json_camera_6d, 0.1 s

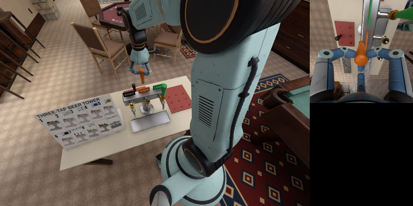R -73 -172 590, -1 53 85, -16 84 -52, 25, tips 0 -22 132, 18 10 132, -17 9 132. Base. Camera 788, 0 -53 -85
{"arm": {"position": [-0.073, -0.172, 0.590], "rotation": [0.988, 0.137, -0.075, -0.156, 0.840, -0.520], "gripper": 0.025, "thumb": [0.000, -0.022, 0.132], "index": [0.018, 0.010, 0.132], "middle": [-0.017, 0.009, 0.132]}, "base": [0.000, 0.000, 0.000]}

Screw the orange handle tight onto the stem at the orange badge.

{"arm": {"position": [-0.059, -0.129, 0.557], "rotation": [0.991, -0.112, 0.068, 0.131, 0.843, -0.522], "gripper": 0.011, "thumb": [0.000, -0.015, 0.128], "index": [0.008, 0.004, 0.125], "middle": [-0.007, 0.004, 0.125]}, "base": [0.000, 0.000, 0.000]}
